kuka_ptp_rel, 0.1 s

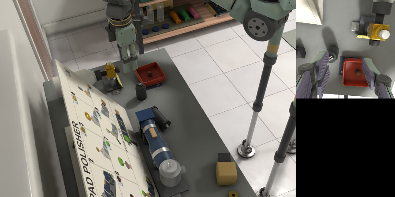R joints 46 107 -73 102 -70 102 -138, 690 62 150, 1 0 -100, 32 -95 1, 51. Torso joints 592. Camera 668 914 884, -3 -68 -74, -99 12 -7

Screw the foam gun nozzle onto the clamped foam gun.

PTP_REL {A1 -0.07, A2 -0.79, A3 -0.63, A4 2.34, A5 -0.53, A6 -1.07, A7 0.98}
GRIP(56.4)
